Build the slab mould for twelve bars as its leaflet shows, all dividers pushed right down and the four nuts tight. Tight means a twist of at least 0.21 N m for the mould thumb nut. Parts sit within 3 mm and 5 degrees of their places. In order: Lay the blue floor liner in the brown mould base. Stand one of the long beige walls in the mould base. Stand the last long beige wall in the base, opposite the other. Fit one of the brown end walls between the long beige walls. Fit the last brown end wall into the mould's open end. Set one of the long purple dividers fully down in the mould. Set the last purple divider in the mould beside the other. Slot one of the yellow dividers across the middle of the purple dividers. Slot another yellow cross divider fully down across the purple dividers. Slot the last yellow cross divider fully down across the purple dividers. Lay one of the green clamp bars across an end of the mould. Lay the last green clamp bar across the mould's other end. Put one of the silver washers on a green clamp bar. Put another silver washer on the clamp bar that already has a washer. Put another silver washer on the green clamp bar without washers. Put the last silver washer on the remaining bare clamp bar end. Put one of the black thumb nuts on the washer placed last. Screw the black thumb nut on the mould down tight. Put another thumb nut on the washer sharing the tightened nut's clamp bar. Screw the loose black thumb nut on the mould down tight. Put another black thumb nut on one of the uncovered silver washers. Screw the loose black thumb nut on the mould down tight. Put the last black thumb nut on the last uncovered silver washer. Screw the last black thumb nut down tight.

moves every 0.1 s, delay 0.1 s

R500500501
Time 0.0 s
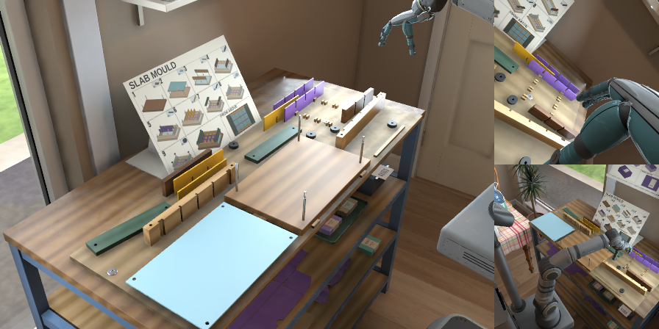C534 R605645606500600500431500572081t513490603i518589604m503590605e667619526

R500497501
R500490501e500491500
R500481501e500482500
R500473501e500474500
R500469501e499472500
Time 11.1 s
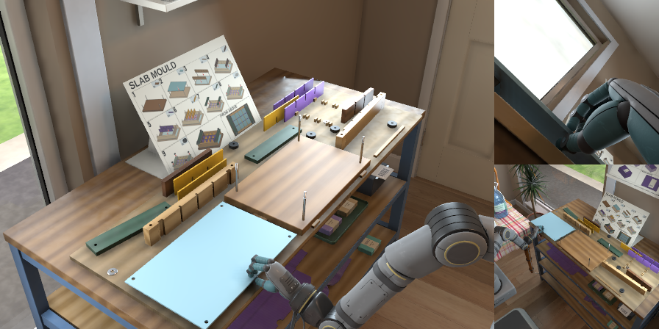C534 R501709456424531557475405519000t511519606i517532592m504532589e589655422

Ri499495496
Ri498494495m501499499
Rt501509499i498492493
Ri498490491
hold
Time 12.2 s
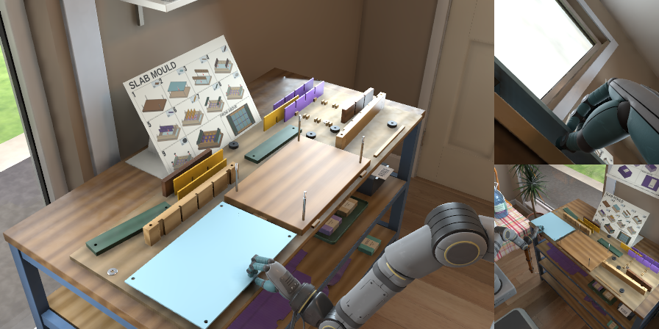C534 R501709456424531557475405519000t511519606i517531591m504532588e589655422

Rt498510498i499491492m501500500
Rt500509499i499498499
Rt499509498i499497498
Ri498496498
Rt504529492i498495496m499500500
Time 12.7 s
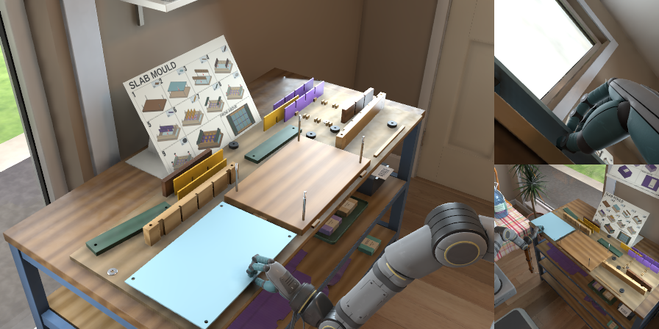C534 R501709456424531557475405519000t511519606i517531591m505532588e589655422

Rt505531490i498493495
Rt505533488i499491493
R501500501t506534485i500489491m500498499
Rm500497499
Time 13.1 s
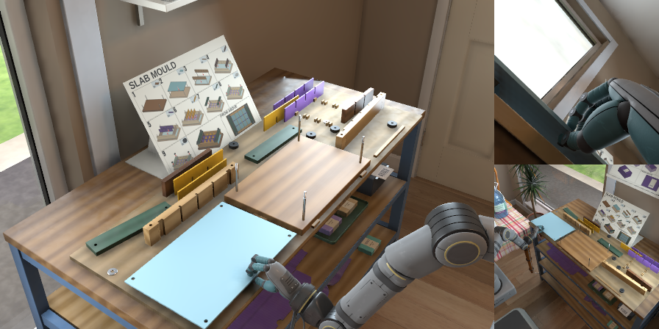C534 R501709456423531556475405519000t511523605i517533592m504533589e589655422

Rt505534485i501489491m501496498
hold
hold
Rt505534485i499496497m500497499
Ri498493496m500496498
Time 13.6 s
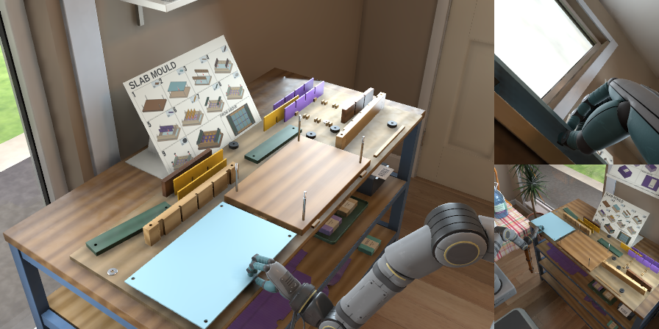C534 R501709456423531557475405518000t512523605i517533592m505533589e588655422

Rt504534485i498490494m499494497
Ri497490495m499492497
Rt503533485i497490494m499491495
Rt503534485i498489493m500490495
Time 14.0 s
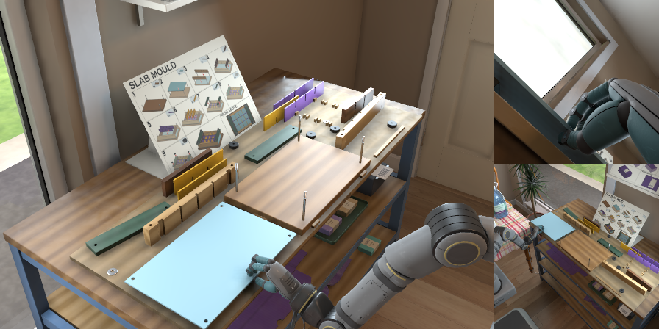C534 R501709456423531557476405518000t512523605i517533593m504533589e588655422

R501499501500500500500
R502497500502500502500
R503495499503500504500
R505491497506500508500
R506488497508500511500
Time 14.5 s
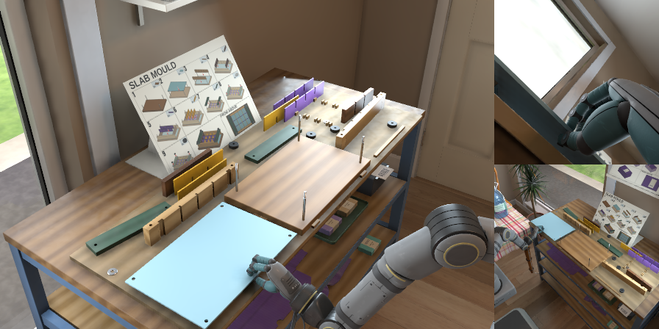C534 R501708456422527557479404516000t512522605i517532593m504532590e588656421

R507486496510500513500t505535485i500498496m500499498
R507484496510500514500i500497495m501499497
R507483496510500514500i501497495m501498494
R506480497509500513500t504534485i501492491m502493491
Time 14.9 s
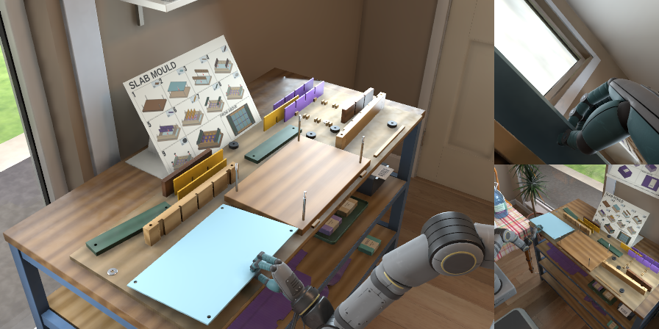C534 R503703454420509559492400505000t512524605i517535594m504537592e587660420

R505473498507500510500t503533485i501487488m502489489
R503465499505500507500i500487488
R502457500t502533485i499488489m500490491
R501455501
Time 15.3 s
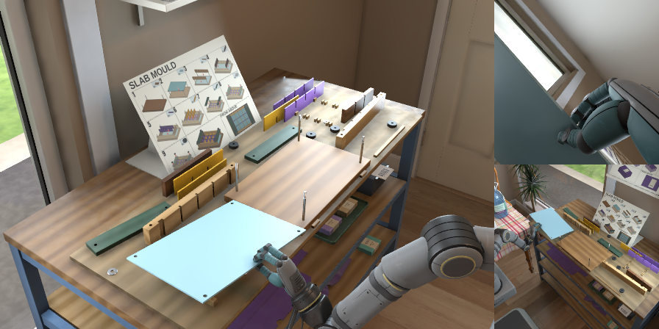C534 R504694453420497559502400498000t513524605i517536593m504536590e588657420

R501460501
R501469501
R501481501501500502500
R500490501
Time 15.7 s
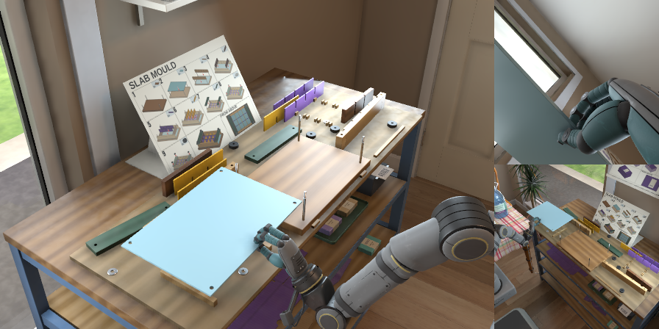C534 R504681453420496559503400497000t512524605i517535593m504536590e591648419

hold
hold
hold
R499499502500501500500
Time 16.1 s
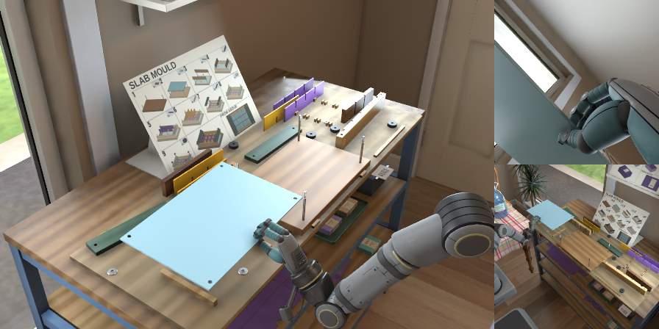C534 R504680453420495559504400497000t512524605i517535593m504536590e591648419

R497499505499501498500
R497499512499502497500
R500499520498502496500
R509499531498502496500
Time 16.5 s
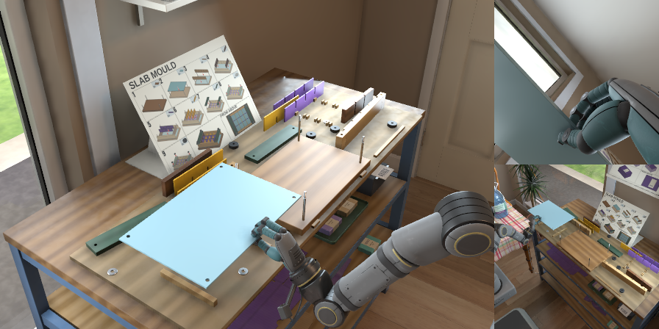C534 R503680456421499561500400498000t512524605i517535593m504536590e591647420

R518499540
R529499547499501498500
R535499552
R539499554
